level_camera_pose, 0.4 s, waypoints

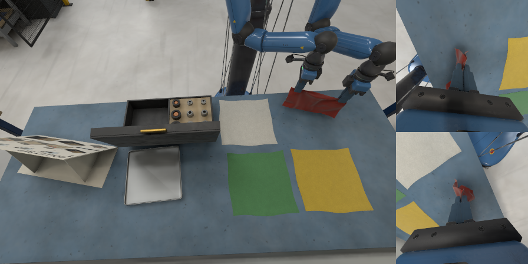R 437 660 556, 2 100 -8, 33 7 94, 3. L 617 663 495, 2 100 -8, -29 -7 -95, 6. Base. Camera 788, -3 89 46, 100 4 0
R609665389502600492533507594003 L654666374502600492471493405006 B500500500

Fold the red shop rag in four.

R614660397503599489553508584004 L655661371503599489449492414004
